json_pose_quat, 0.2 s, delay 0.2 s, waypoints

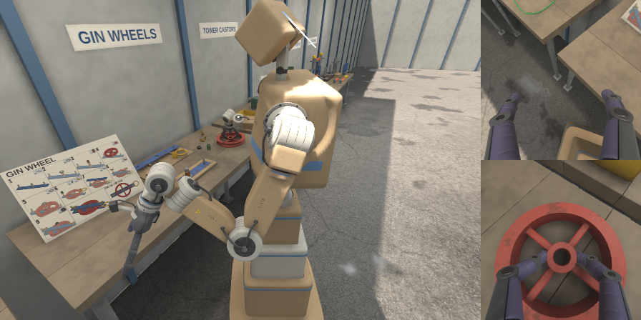R 258 -636 24, 5 -55 -84, -99 -10 0, 40, tips 0 -27 145, 0 29 146. L 462 373 164, 51 19 -84, 34 -94 -1, 126, tips 0 75 146, 0 -74 147. Base. Camera 120 779 678, 5 -86 -51, -100 -3 -4
{"right": {"position": [0.258, -0.636, 0.024], "rotation": [0.193, 0.712, -0.641, 0.211], "gripper": 0.040, "thumb": [0.000, -0.027, 0.145], "index": [0.000, 0.029, 0.146]}, "left": {"position": [0.462, 0.373, 0.164], "rotation": [0.052, -0.945, -0.165, -0.278], "gripper": 0.126, "thumb": [0.000, 0.075, 0.146], "index": [0.000, -0.074, 0.147]}, "base": [0.000, 0.000, 0.000]}

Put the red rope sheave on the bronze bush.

{"right": {"position": [0.264, -0.628, 0.108], "rotation": [0.193, 0.711, -0.641, 0.215], "gripper": 0.025, "thumb": [0.000, 0.003, 0.133], "index": [0.000, -0.015, 0.125]}, "left": {"rotation": [0.052, -0.945, -0.164, -0.279]}, "base": [-0.001, 0.000, 0.000]}
